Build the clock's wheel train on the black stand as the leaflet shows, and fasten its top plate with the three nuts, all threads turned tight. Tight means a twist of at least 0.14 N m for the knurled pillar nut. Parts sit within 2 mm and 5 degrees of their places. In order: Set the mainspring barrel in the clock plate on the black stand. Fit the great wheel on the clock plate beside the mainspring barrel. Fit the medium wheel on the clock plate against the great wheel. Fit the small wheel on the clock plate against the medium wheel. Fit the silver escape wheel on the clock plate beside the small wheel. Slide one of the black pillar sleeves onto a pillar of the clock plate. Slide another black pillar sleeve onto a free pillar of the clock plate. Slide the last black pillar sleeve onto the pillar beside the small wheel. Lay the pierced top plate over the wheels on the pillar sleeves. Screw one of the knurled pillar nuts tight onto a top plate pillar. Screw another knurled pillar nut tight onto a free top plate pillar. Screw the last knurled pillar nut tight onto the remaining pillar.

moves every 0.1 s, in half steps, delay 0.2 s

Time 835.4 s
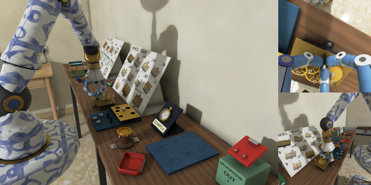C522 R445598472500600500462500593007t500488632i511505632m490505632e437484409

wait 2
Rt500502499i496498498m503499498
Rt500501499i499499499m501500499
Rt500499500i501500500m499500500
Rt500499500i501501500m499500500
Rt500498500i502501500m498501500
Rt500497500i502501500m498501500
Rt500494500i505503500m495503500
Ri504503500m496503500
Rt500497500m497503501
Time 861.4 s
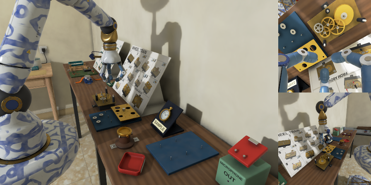C522 R467574467500600500561500579069t500458646i537521647m463521647e434479400

Rt500473499
Rt500486497
hold
hold
R501500498500498500500t500510500i495497500m505497500
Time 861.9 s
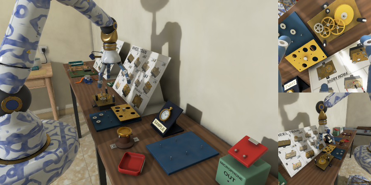C522 R467574467500600500561500579142t500418647i571541647m429541646e434479400

Rt500515500i490494500m510494500
R504498495500496500500i490494500m511494500
R505498494500492500500t500507500i491495500m510495500
R505500491500490500500t500504500i491495500m510494500
R506500489500488500500t500504500i491495500m510494500
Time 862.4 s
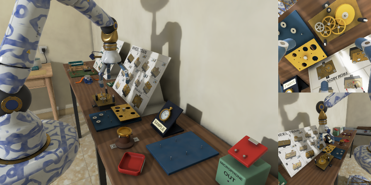C522 R468573466500600500558500581120t500433647i560534647m441534647e434479399

R510500488500484500500t500505500i491495500m510494500
R513500485500482500500t500506500i491495500m510494500
R512500482500480500500t500507500i491495500m510494500
R514498480500478500500t500508500i490494500m510494500
R515498479500476500500t500508500i490494500m510494500
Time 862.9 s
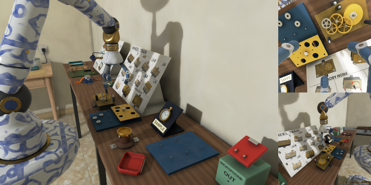C522 R471574462500600501543499590090t500442647i545526647m457525647e434478397

R516500477497476500500t500508500i490494500m510494500
R516500477497474500500t500508500i490494500m511494500
R516500477500474500500t500510500i489494500m511494500
R515500479500474500500t500512500i489494500m511494500
R515500479500474500500t500512500i489493500m510494500
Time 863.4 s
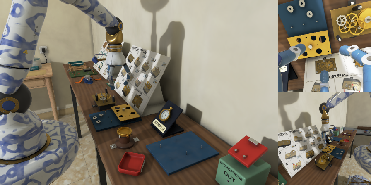C522 R475574457500600500523500597062t500454647i532518647m471517647e435477394

R515500479500476500500t500513500i495497500m505497500
R515500479500476500500t500513500i494497500m504498500
R512502482500476500500t500507499i497499499m502499499
R510504485500478500500i491495497m507496497
R509506486498482499500t500503500i499499500m501500500
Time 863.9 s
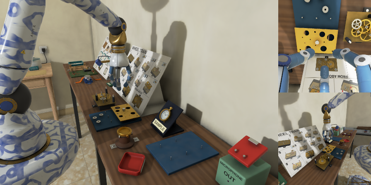C522 R479574451500600500499500600034t500473647i521512647m480512647e435477391

R506506489498484499500t500502499i498498499m502499499
R506506492500486500500t500507498i494496497m506496497
R505506494500488500500t500501501i502501501m498501501
R504506495t500501500i499500500m501500500
R504506495500496500500t500504499i496498499m504498499
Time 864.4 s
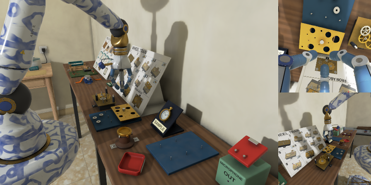C522 R481576448500600500484500599021t500478645i515508645m485508644e436477390

R504510493t500501500i503502501m497502501
R504514493
R504518495
R504524495t500499501
R503528497
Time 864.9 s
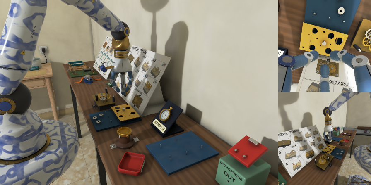C522 R482579447500600500482500598027t500478646i519511646m482511646e438477390

R501530498
R500530500
R500526500
R498522499e516506500
R500520500
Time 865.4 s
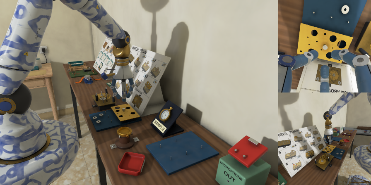C522 R482587446500600500482500598029t500477647i520511647m481511646e441479392

R501516498
R500512500
R500508500
R500504500
R500502500
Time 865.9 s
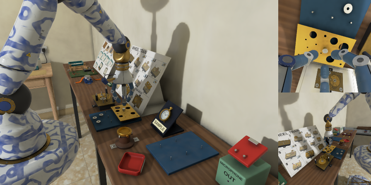C522 R482591446500600500482500598029t500477647i520511647m481511646e444481392

hold
hold
hold
R498512499
R497524500
R499530502
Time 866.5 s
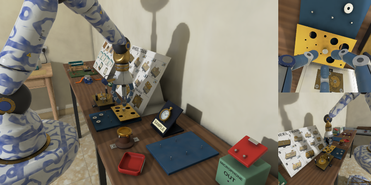C522 R482592446500600500482500598029t500477647i520511647m481511646e445481393

R500530500
R500528500
R500524500
hold
R500502500
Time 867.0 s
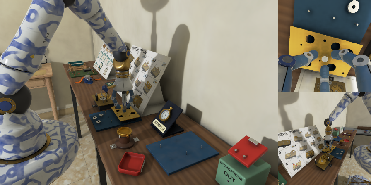C522 R482600447500600500482500598029t500477647i520511647m481511646e448484395

hold
hold
Rt500505500i496497500m504498500
hold
Rt500506500i495497500m504497500
Rt500505500i495498500m504497500
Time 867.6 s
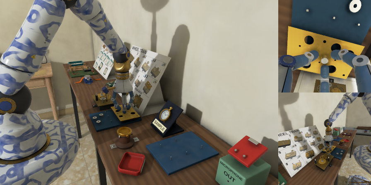C522 R482601447500600500482500598022t500482647i517509647m484510646e448484395

Rt500505500i495498500m504497500
Rt500505500i495497500m504498500
Rt500506500i495497500m504498500
Rt500500499i499499499m504498500
Ri500500499m504497500
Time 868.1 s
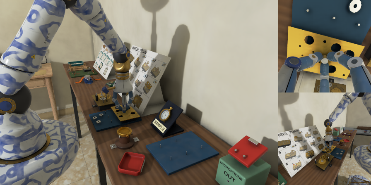C522 R482600447500600500482500598011t500487648i512507648m488507647e448484395

Rt500509496i490494495m508495496
Rt500516493i482489490m515492490
Rt500517492i480489488m516491488
R500496500t500515493i482489489m515492490
R500490500i483489489
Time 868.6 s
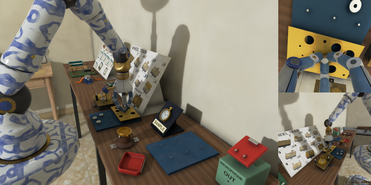C522 R482601447500600500482500598008t500488647i511507647m490506646e448484395

R500484500t500515492i482488488m516491489
R500478500t500516491i480487486m518489487
R500474500t500517490i479486485m519489486
R500476500t500519489i477485483m521488485
R500482500
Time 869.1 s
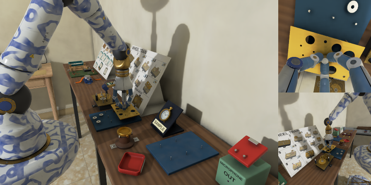C522 R482596447500600500483500598007t500489647i511507647m490506646e446482394

R500490500
hold
hold
R500484500
R499470502
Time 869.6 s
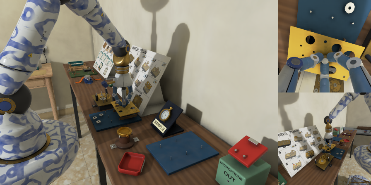C522 R482594447500600500482500598007t500489647i511507647m490506646e445481393

R491456508499498502500
R483448517
R466460535497498500500
R450476552
R437490567496498502500
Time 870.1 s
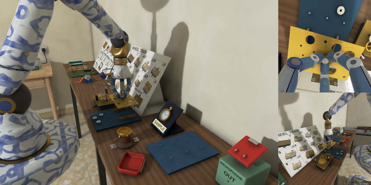C522 R478584451500600499481501598007t500489647i511507647m490506646e440479393

R428496575
R425500578497498500500
R426500574499498502500i478484483
R438500563499498502500
R452502549
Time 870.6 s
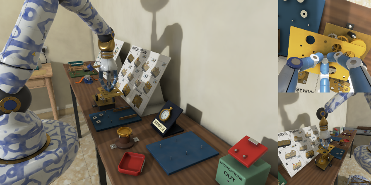C522 R459583470499600496480504598007t500489647i511507647m490506646e439482404

R470508530
R489514514
R497510503
hold
hold
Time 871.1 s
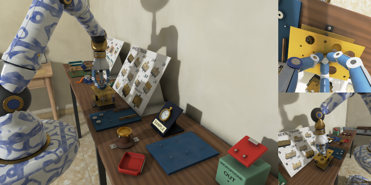C522 R452586478499600495479504598007t500489647i511507647m490506646e439485410

hold
R500500500
R499502502499500502500
R499502502
R500504500
hold
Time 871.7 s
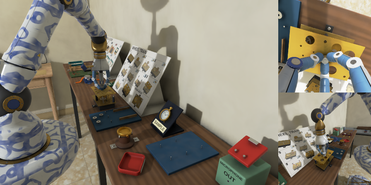C522 R451586478498600495479504598007t500489647i511507647m490506646e439485410

R498502499
R498502499
R500502500
R500504500
R500506500
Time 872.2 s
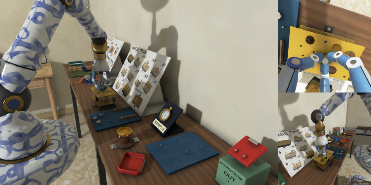C522 R451587478498600495479504598007t500489647i511507647m490506646e439486410

R500504500
hold
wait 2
R500500500
R500504500
R500506500
